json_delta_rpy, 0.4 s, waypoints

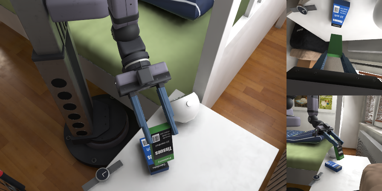R 232 -485 839, 22 -86 -46, 97 25 -1, 54. Camera 163 -756 1391, 6 58 -81, 99 -12 -1

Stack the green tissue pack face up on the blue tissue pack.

{"arm": {"position": {"x": -5.7, "y": 2.6, "z": -36.3}, "rotation": {"roll": -2.3, "pitch": -1.2, "yaw": -3.0}, "grip": 0.40}}
